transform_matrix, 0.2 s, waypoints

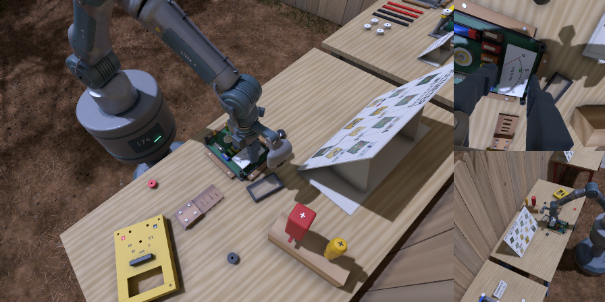R 589 214 56, 8 2 -100, 100 5 8, 58. Base. Camera 892 -25 697, -49 25 -84, 62 78 -13
matrix: -0.054 0.995 0.082 0.589 0.998 0.052 0.023 0.214 0.019 0.083 -0.996 0.056; gripper: 0.058
base: 0.000 0.000 0.000

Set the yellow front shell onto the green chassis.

matrix: -0.235 0.969 0.077 0.587 0.972 0.233 0.028 0.183 0.009 0.081 -0.997 0.072
base: 0.000 -0.001 0.000
